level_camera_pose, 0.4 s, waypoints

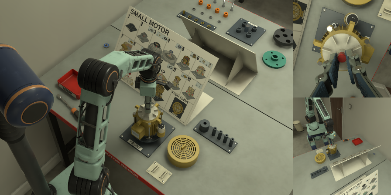R 18 1254 945, 0 100 0, -9 0 -100, 17. Base. Camera 1458, 1 78 62, 100 -1 0
R505814486500600500491500400017 B500500500

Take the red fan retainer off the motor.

R499804489499600500491500400000
